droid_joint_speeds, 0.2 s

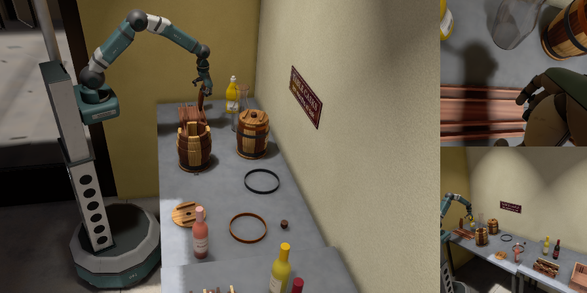R joints 11 39 89 53 49, 591 -64 243, -30 52 -80, 39 -69 -60, 37, tips 15 11 112, 15 82 113, 6 44 74. Torso joints 781. Base. Camera -247 -1673 1169, 42 70 -58, 86 -51 1

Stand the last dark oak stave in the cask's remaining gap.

[-0.45, 0.43, -0.79, 0.33, -0.47, 0.62, 0.000, 0.000, 0.000, 0.000, 0.000, 0.000, 0.000, 0.000, 0.000, 0.000, 0.000, 0.000, 0.00]
